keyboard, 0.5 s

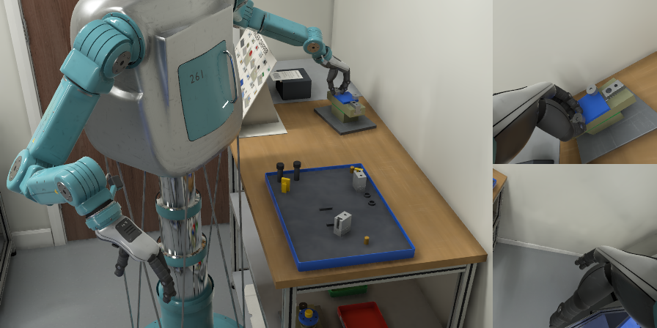R -196 795 893, 0 100 0, 86 0 -51, 96, tips 15 -12 123, 21 106 124, 4 106 125. L 305 932 2016, -1 100 0, -87 -1 -49, 16, tips 15 -32 124, 24 -62 125, 6 -63 125. Base. Camera 1888, 0 52 85, 100 1 0

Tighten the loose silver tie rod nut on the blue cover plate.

L> w2 e27 x13 thumb -1 13 6 index 1 -6 2 middle 1 -7 3
